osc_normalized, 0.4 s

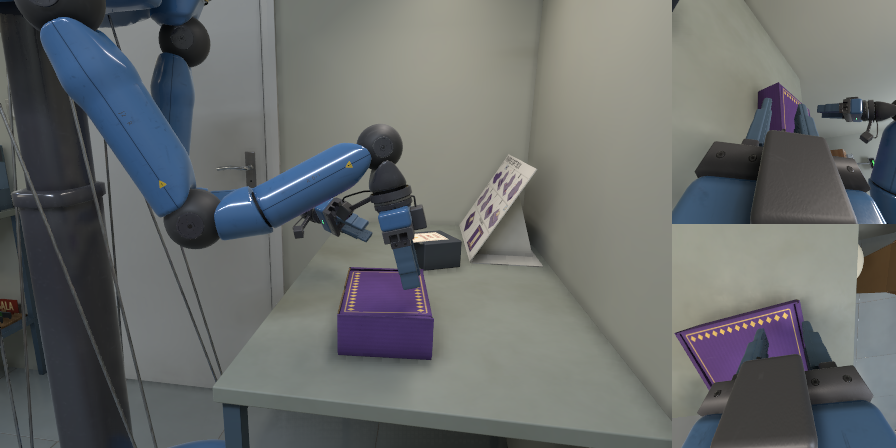R 589 -136 139, 26 -5 -97, -9 -100 2, 50. L 500 168 138, 82 -53 -23, -19 -63 76, 35. Base. Camera 528 -884 412, -9 97 -24, 100 9 0

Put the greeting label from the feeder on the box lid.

[0.000, 0.000, 0.000, 0.000, 0.000, 0.000, -0.07, 0.186, 0.548, 0.069, -0.548, 0.094, 0.185, 0.26, 0.000, 0.000, 0.000]
